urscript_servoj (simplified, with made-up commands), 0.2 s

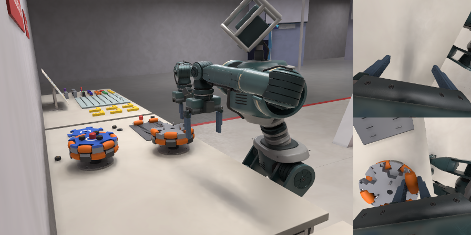R joints 99 51 -87 134 101 -94 -20, 312 -165 134, -1 -1 -100, -97 -23 1, 28. L joints 114 61 -97 130 -71 94 -6, 331 219 173, 0 0 -100, -96 -27 0, 110. Torso joints 358. Base. Camera 587 1139 480, -17 -95 -26, -98 19 -4
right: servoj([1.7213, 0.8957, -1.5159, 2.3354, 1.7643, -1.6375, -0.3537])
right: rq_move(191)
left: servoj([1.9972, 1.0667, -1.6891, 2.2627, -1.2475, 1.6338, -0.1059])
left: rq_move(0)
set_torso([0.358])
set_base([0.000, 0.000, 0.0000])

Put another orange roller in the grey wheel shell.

right: servoj([1.7082, 0.7865, -1.5375, 2.3379, 1.7411, -1.6000, -0.2752])
right: rq_move(255)
left: servoj([1.9951, 1.0659, -1.6904, 2.2645, -1.2497, 1.6311, -0.1038])
set_torso([0.359])
set_base([0.000, 0.000, 0.0003])
